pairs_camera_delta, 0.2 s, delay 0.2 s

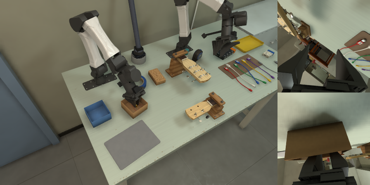R -17 63 968, 44 83 35, 70 -56 45, 18. L 460 -224 1070, -3 100 7, 77 -2 64, 75. Camera 796, 1 -65 -76

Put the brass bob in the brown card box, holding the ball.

R: position x=+0 y=+0 z=+0 grip=-1 | L: position x=+0 y=+0 z=+0
